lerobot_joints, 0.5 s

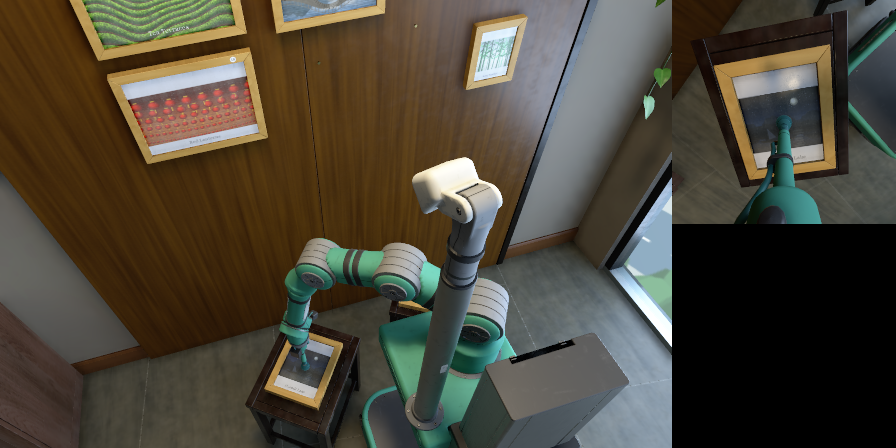R joints -54 70 23 76 -3 13 87, 347 403 477, 0 0 -100, -59 -81 0, 0. Torso joints 580. Camera -395 412 2088, 64 -14 -76, -27 -96 -5
{"j1.pos": -54.5, "j2.pos": 69.6, "j3.pos": 23.5, "j4.pos": 75.8, "j5.pos": -2.5, "j6.pos": 12.7, "j7.pos": 86.8, "grip.pos": 0, "t1.pos": 580.4}

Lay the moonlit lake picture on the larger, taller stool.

{"j1.pos": -54.4, "j2.pos": 72.5, "j3.pos": 23.2, "j4.pos": 73.2, "j5.pos": -2.7, "j6.pos": 12.6, "j7.pos": 87.0, "grip.pos": 0, "t1.pos": 580.3}
